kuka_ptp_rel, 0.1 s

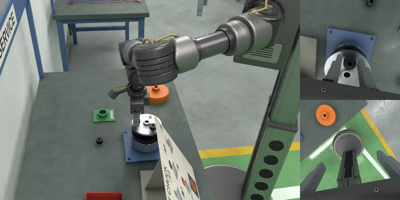R joints 115 14 -72 143 -83 34 -135, 300 -100 410, 0 0 -100, 0 -100 0, 110. L joints 91 54 -114 116 -69 -9 -8, 426 366 141, 0 0 -100, 37 -93 0, 33. Torso joints 896. Base. Camera 130 1256 957, 21 -76 -61, -96 -29 3

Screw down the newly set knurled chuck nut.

R: PTP_REL {A1 0.21, A2 -0.01, A3 0.09, A4 -0.22, A5 -0.02, A6 0.26, A7 -0.15}
L: PTP_REL {A1 0.45, A2 0.08, A3 -0.27, A4 0.15, A5 0.08, A6 0.20, A7 12.87}
SET_torso({t1 -1.7})
